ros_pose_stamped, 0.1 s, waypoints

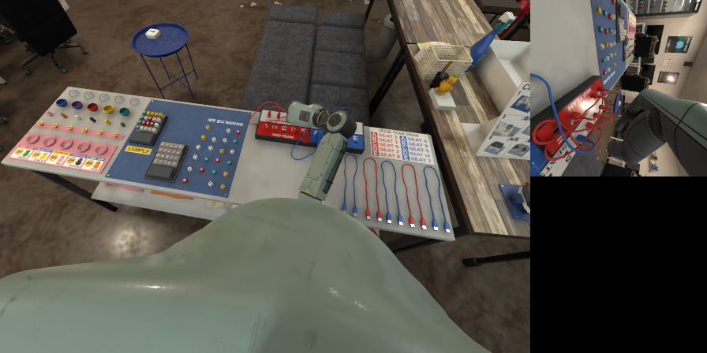R 738 20 159, 82 4 -57, -5 100 0, 11, tips 20 35 149, 21 78 150, 8 52 90, -13 48 80. Base. Camera 93 14 801, 45 11 -88, 23 -97 0
pose: {position: {x: 0.7385, y: 0.0201, z: 0.1595}, orientation: {x: -0.023, y: 0.887, z: 0.012, w: 0.462}}
gripper: {position: 0.0110}
thumb: {thumb_x: 0.0197, thumb_y: 0.0349, thumb_z: 0.1488}
index: {index_x: 0.0208, index_y: 0.0777, index_z: 0.1499}
middle: {middle_x: 0.0080, middle_y: 0.0524, middle_z: 0.0896}
ring: {ring_x: -0.0133, ring_y: 0.0484, ring_z: 0.0797}
base: {forward: 0.0000, left: 0.0000, turn_left: 0.000}

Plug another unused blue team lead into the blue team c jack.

pose: {position: {x: 0.7385, y: 0.0201, z: 0.1795}, orientation: {x: -0.024, y: 0.886, z: 0.012, w: 0.462}}
gripper: {position: 0.0108}
thumb: {thumb_x: 0.0197, thumb_y: 0.0346, thumb_z: 0.1489}
index: {index_x: 0.0206, index_y: 0.0778, index_z: 0.1498}
middle: {middle_x: 0.0080, middle_y: 0.0524, middle_z: 0.0897}
ring: {ring_x: -0.0133, ring_y: 0.0484, ring_z: 0.0798}
